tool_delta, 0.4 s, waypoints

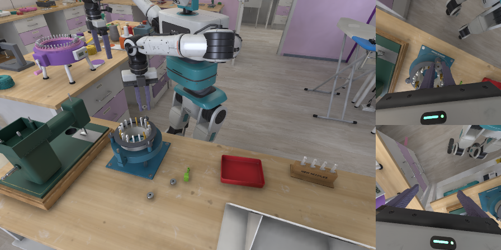R -447 382 1062, 0 100 0, 66 0 -75, 128. L -179 482 696, 0 100 0, 96 0 29, 22. Base. Camera 685, 1 64 77, 100 -2 0

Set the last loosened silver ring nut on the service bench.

R500500500 L454554482499500575478 B500500500
